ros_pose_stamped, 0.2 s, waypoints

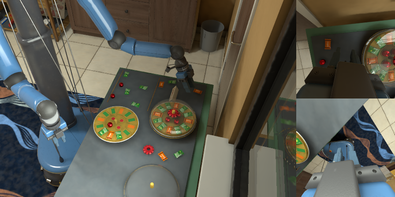R 460 -180 121, 0 0 -100, 5 -100 0, 23. L 569 533 99, 42 14 -90, 33 -94 0, 34. Base. Camera 1272 -319 1211, -52 42 -74, 62 78 0
right_pose: {position: {x: 0.4605, y: -0.1799, z: 0.1210}, orientation: {x: -1.000, y: -0.024, z: 0.002, w: 0.000}}
right_gripper: {position: 0.0230}
left_pose: {position: {x: 0.5688, y: 0.5329, z: 0.0991}, orientation: {x: -0.960, y: -0.162, z: -0.225, w: 0.037}}
left_gripper: {position: 0.0338}
base: {forward: 0.0000, left: 0.0000, turn_left: 0.000}

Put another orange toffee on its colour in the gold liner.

left_pose: {position: {x: 0.5695, y: 0.5878, z: 0.0770}, orientation: {x: -0.950, y: -0.203, z: -0.232, w: 0.049}}
base: {forward: 0.0000, left: -0.0001, turn_left: 0.000}
